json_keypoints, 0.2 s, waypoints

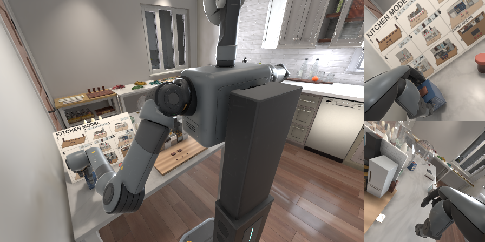R 469 -249 1007, 1 0 -100, 100 0 1, 26, tips 17 17 123, 26 76 125, 6 44 75, -13 40 66. L 415 550 916, 0 1 -100, -98 -19 -1, 45, tips 16 -15 123, 26 -76 125, 6 -77 124, -13 -40 63. Base. Camera -347 388 1524, 79 -42 -45, -49 -87 -5
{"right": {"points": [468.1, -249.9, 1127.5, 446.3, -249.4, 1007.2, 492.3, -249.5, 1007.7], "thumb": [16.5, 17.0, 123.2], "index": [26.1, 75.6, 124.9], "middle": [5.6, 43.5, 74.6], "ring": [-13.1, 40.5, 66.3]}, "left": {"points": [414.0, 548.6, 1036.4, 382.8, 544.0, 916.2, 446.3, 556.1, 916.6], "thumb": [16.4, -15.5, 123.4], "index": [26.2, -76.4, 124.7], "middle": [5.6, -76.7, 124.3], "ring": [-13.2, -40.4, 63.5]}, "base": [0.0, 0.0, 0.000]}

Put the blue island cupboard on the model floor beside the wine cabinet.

{"right": {"points": [471.4, -249.9, 1146.3, 449.3, -249.4, 1026.1, 495.7, -249.6, 1026.5], "thumb": [16.3, 16.3, 123.2], "index": [25.7, 75.9, 124.9], "middle": [5.6, 43.7, 73.9], "ring": [-13.3, 40.4, 65.7]}, "left": {"points": [414.3, 547.8, 1060.8, 390.1, 544.6, 940.6, 439.5, 554.0, 940.9], "thumb": [18.0, -36.9, 119.5], "index": [25.2, -64.6, 122.5], "middle": [5.6, -64.7, 121.3], "ring": [-13.3, -41.5, 57.5]}, "base": [0.0, 0.0, 0.001]}
